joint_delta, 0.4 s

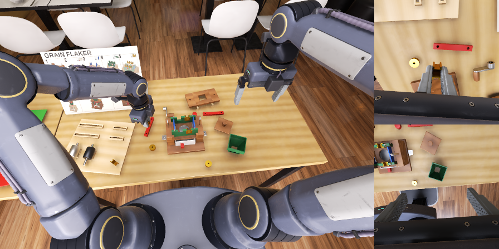R joints 7 0 15 102 -20 81 12, 365 -256 332, 0 0 -100, 0 -100 0, 110. L joints -3 39 15 102 -38 52 -68, 460 118 117, 0 0 -100, 94 -34 0, 14. Torso joints 494. Base. Camera 41 -8 734, 53 -6 -84, -11 -99 0

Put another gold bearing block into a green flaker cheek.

R500500500499501501499500 L376552501393548579690486 B500500500
